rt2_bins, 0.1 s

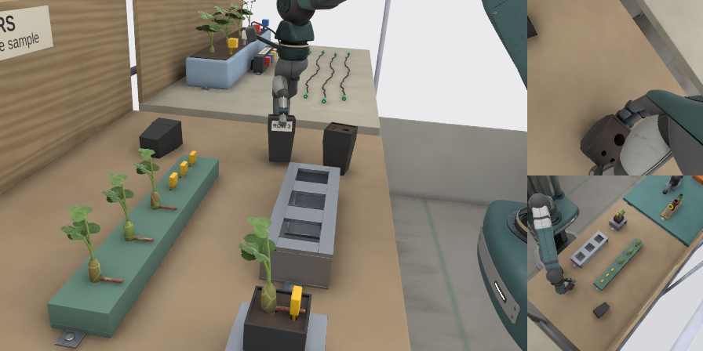R 506 -261 893, -12 59 -80, 16 -78 -60, 59, tips 16 10 124, 21 84 125, 4 84 125. Base. Camera 372 654 1199, 16 -90 -41, -98 -20 5

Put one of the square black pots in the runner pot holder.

0 128 128 136 128 128 128 153 128 129 128 128 126 128 128 126 128 128 128 128
